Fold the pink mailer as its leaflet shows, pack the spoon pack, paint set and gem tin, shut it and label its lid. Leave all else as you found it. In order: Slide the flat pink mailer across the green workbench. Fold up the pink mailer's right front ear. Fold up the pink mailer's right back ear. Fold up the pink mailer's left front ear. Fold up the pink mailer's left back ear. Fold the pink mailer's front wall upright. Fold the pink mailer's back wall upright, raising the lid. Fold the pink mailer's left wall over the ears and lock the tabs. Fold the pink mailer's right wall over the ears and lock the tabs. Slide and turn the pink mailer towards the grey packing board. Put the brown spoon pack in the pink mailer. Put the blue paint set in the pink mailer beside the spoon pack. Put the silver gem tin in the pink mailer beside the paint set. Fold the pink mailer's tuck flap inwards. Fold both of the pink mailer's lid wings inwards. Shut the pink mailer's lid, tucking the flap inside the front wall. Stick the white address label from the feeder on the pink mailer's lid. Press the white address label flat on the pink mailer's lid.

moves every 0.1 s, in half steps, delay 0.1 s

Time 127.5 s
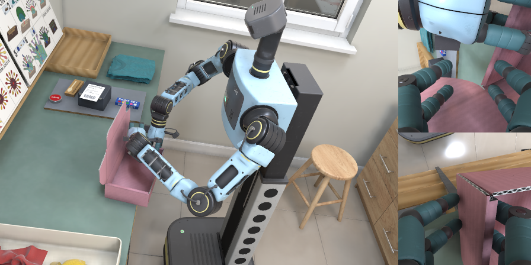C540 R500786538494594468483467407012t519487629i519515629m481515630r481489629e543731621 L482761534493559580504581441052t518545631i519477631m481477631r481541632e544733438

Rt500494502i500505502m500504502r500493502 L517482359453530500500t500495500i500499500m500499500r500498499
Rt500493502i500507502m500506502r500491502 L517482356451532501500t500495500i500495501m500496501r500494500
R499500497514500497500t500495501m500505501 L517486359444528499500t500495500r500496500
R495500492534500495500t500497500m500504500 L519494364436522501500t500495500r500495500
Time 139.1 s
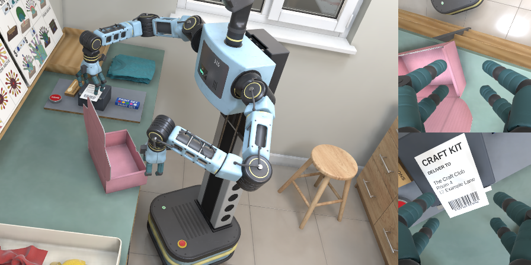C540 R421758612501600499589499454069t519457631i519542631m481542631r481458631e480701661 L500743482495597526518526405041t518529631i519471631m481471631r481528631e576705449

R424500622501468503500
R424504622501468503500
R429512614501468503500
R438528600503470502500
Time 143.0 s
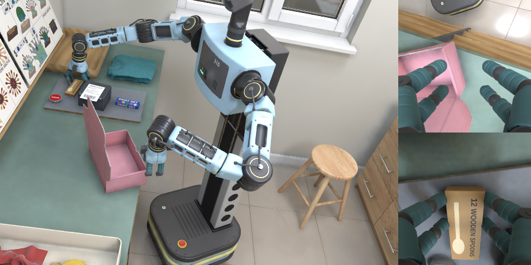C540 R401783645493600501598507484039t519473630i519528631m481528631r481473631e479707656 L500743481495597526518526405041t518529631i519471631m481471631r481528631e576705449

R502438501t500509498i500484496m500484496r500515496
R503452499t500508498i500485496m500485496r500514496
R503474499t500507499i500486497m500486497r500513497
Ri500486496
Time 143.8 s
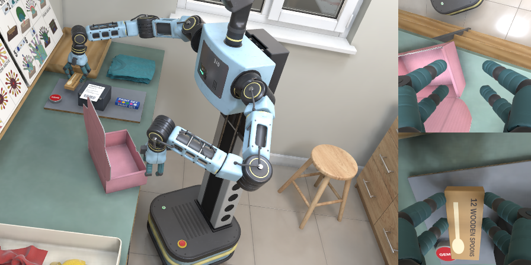C540 R401775645493600501598507484040t519472631i519528631m481528631r481472631e479704659 L500743481495597526518526405041t518529631i519471631m481471631r481528631e576705449

R507422497e504466521
R520406479500506500500
R537412457500516500500
R561442425500528500500
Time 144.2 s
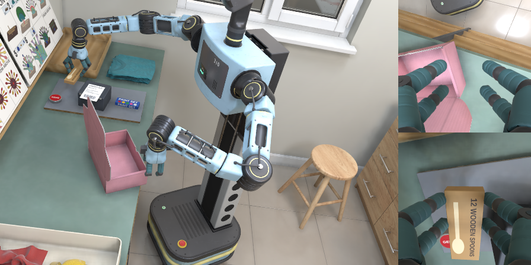C540 R403762643493600501598508481040t519472631i519528631m481528631r481472631e481698664 L500743482495597525518526405041t518529631i519471631m481471631r481528631e576705449

R580470398498536499500
R593490381498540499500
R597498377498542496500
R600500373498544496500
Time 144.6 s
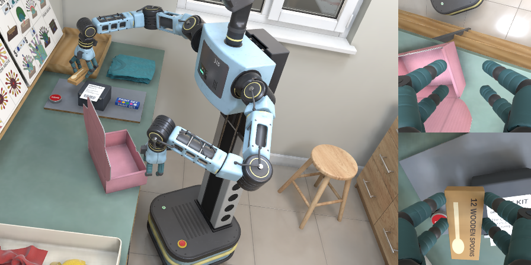C540 R416757625492600503591509461040t519472631i519528631m481528631r481472631e484697667 L500743481495597526518526405041t518529631i519471631m481471631r481528631e576705449

R598500375498544496500
R598500375498544499500
R598500375498544499500
R595500373498542499500
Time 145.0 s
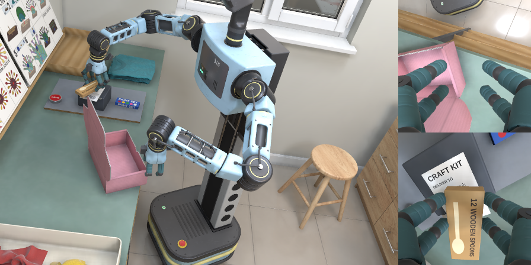C540 R434757603494600505577508437040t519472631i519528631m481528631r481472631e481703662 L500743481495597525518526405041t518529631i519471631m481471631r481528631e576705449

R592500371498538499500e468552420
R585500367498530499500
R580500364498520499500
R574500360498514499500e465530383
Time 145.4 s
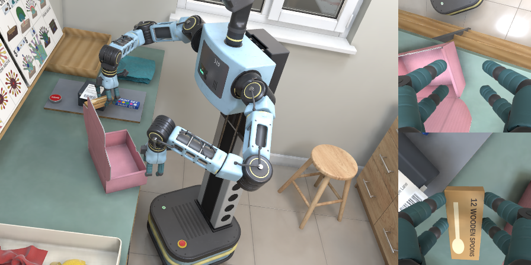C540 R449757579495600506562508422040t519472631i519528631m481528631r481472631e475713646 L500743481495597525518526405041t518529631i519471631m481471631r481528631e576705449

R572500361498514499500e463506380
R572498361498514499500e465488376
R571498363498512499500e478488370
R571500363498512499500e487482366
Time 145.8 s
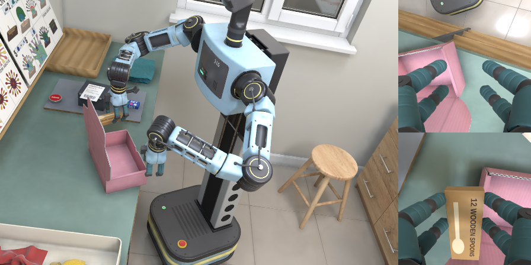C540 R464757551496600507554508416040t519472631i519528631m481528631r481472631e469713623 L500743481495597525518526405041t518529631i519471631m481471631r481528631e576705449

R569500362497512501500e502484364
R569500362497514501500e520488362
R566504367497514501500e535494367
R553530389496510500500t500509498i500485496r500515496e543504393
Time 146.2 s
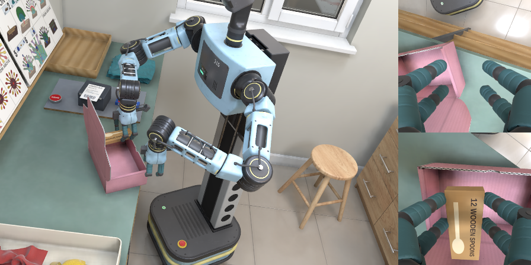C540 R474758529496600508547508412040t519472631i519528631m481528631r481472631e472711598 L500743481495597526518526405041t518529631i519471631m481471631r481528631e576705449

R533560417496508500500e542510422
R510588452
R496602479
R491602495
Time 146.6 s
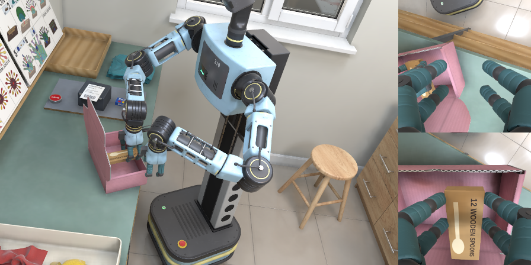C540 R479771514497600508543508410040t519472631i519528631m481528631r481472631e479713587 L501743481495597526518526405041t518529631i519471631m481471631r481528631e576705449

R491594499
R495574501
R497554505
R500530504
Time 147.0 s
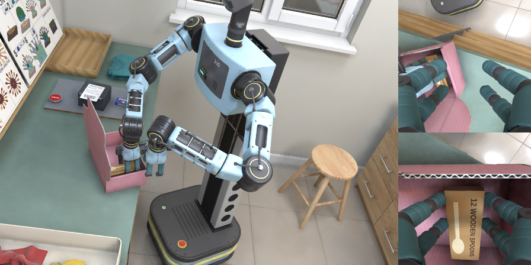C540 R478785513497600507543507410040t519472631i519528631m481528631r481472631e483718586 L501743481495597526518526405041t518529631i519471631m481471631r481528631e576705449

R500514504
hold
hold
Ri500484496r500516496
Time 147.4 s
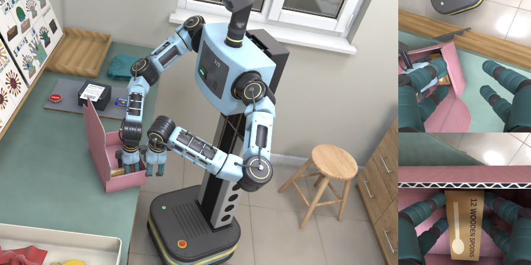C540 R478787513497600506543507410040t519472631i519528631m481528631r481472631e483718586 L501743481495597526518526405041t518529631i519471631m481471631r481528631e576705449

Rt500507499i500488497m500488497r500512497
R499500506t500502499i500496499m500496499r500504499
R498500508t500499500i500501500m500501500r500499500
R498500508t500497500i500503500m500503500r500497500
Rt500495500i500504500m500504500r500495500
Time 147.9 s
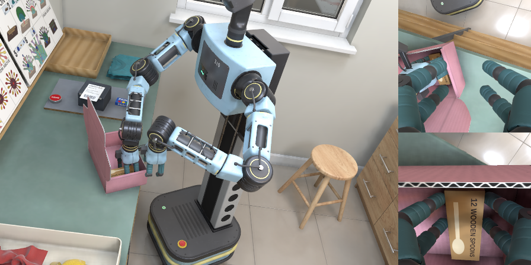C540 R478787514497600506543507410044t519470631i519530631m481530631r481470631e483718587 L501743481495597526518526405041t518529631i519471631m481471631r481528631e576705449

Rt500496500r500496500
Rt500498500i500503500
Rt500499500m500502500
R501494503
R501474503
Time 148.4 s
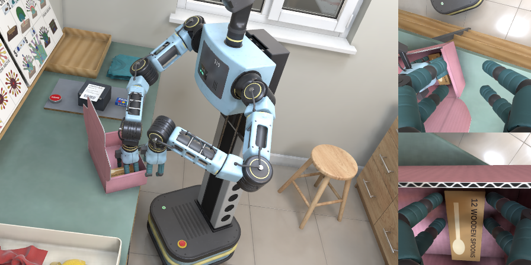C540 R478787514497600506543507410052t519466631i519534631m481534631r481466631e483718587 L501743481495597526518526405041t518529631i519471631m481471631r481528631e576705449

R501448503
R502414504
R507388504
R509372505
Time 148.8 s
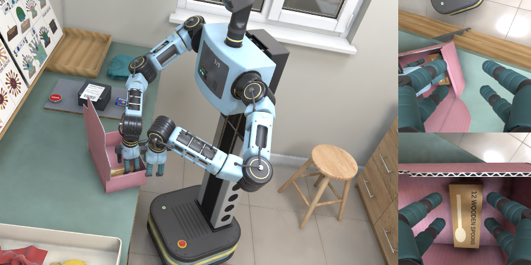C540 R478774514497600505543506410052t519466631i519534631m481534631r481466631e479715588 L500743481495597526518526405041t518529631i519471631m481471631r481528631e576705449

R506376513t500495500i500505500m500505500r500494500
R483412548501504498500
R455456587501508498500
R433488619501512498500
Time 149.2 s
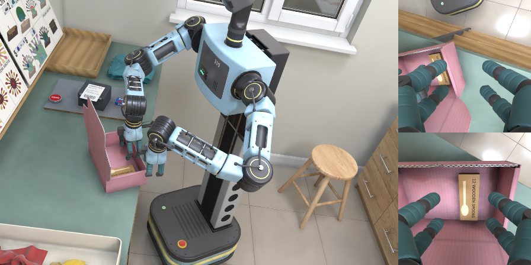C540 R475757521497600505541506409060t519461631i519538631m481538631r481461631e473711595 L501743481495596526518526405041t518529631i519471631m481471631r481528631e576705449

R425498632500512500500
R423500636500514500500i500501500
R425500637501514498500
R423500636501514498500
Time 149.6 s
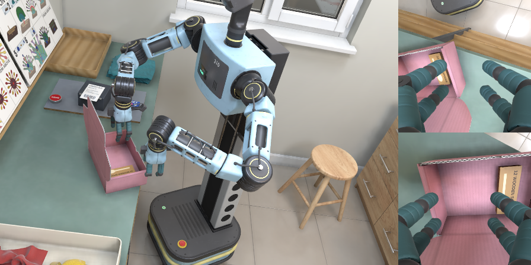C540 R463757541497600504535505406061t519461631i519539631m481539631r481461631e469712618 L500743481495597526518526405041t518529631i519471631m481471631r481528631e576705449

R423500636501514498500
R425500637500514500500
R430500635500514500500
R447500634500514500500
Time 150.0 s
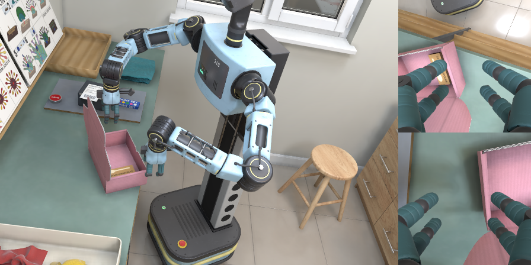C540 R450757565498600503527504404062t519461631i519539631m481539631r481461631e471708640 L500743481495596526518526405041t518529631i519471631m481471631r481528631e576705449

R472500632500516500500
R507500632500524500500
R536502631498530499500
R563502629498534499500
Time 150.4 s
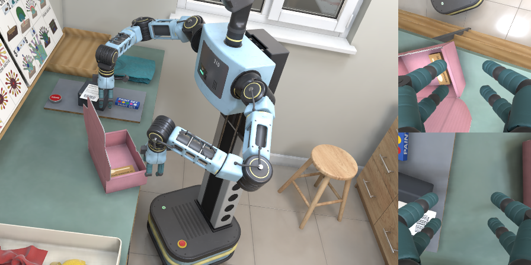C540 R446757589498600503515503401062t519461630i519539631m481539631r481460631e479701661 L500743481495597526518526405041t518529631i519471631m481471631r481528631e576705449

R578504626497534498500
R581510621497534498500
R575524608497532498500
R556556578499524497500
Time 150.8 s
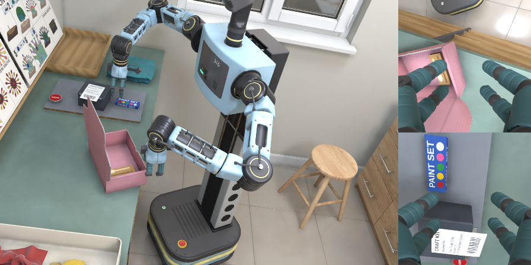C540 R458759612498600500494500400062t519461630i519539631m481539631r481460631e495681678 L500743482495597526518526405041t518529631i519471631m481471631r481528631e576705449

R534582548499512497500
R516590524
R508576510
R505546503
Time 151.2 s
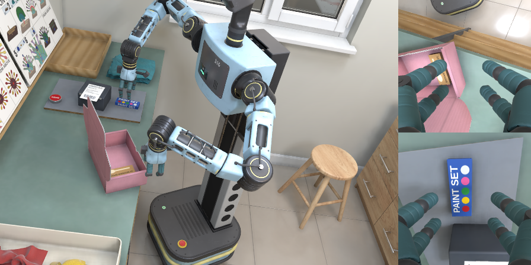C540 R464773620500600500487500401062t519461630i519539631m481539631r481460631e496681679 L500743481495597526518526405041t518529631i519471631m481471631r481528631e576705449

R504520500
hold
hold
hold
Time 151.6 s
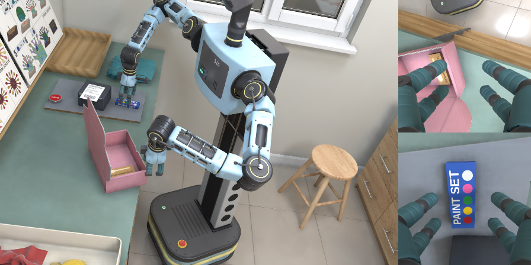C540 R465777620500600500487500401062t519461630i519539631m481539631r481460631e495683679 L500743481495597526518526405041t518529631i519471631m481471631r481528631e576705449

hold
hold
R502498501
R500498500
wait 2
R502500501
hold
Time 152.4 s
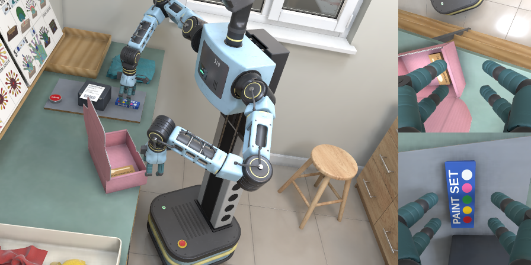C540 R464777620500600500487500401062t519461630i519539631m481539631r481460631e495683679 L500743481495597526518526405041t518529631i519471631m481471631r481528631e576705449

hold
R515514502500498500500
R526532504
R523544504500498500500
R514542504
